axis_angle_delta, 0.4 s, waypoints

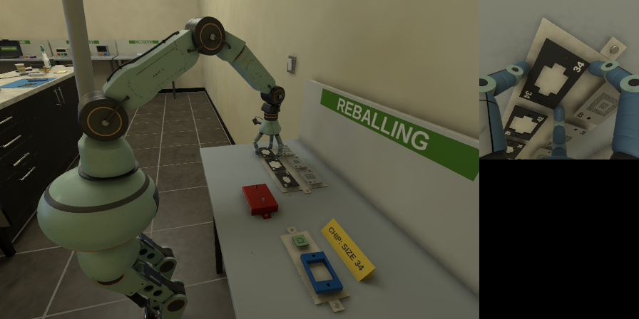R 578 56 879, 0 0 -100, 98 -21 0, 85, tips 0 -51 147, 44 25 146, -44 25 146. Base. Camera 45 -749 1352, 38 79 -48, 90 -43 1

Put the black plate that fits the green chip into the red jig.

position: 0.0 0.0 -0.2; rotation: 0.16 -0.97 0.16 0.1; gripper: 7.4; thumb: 0.0 0.6 0.0; index: -0.4 -0.3 0.0; middle: 0.5 -0.2 0.0
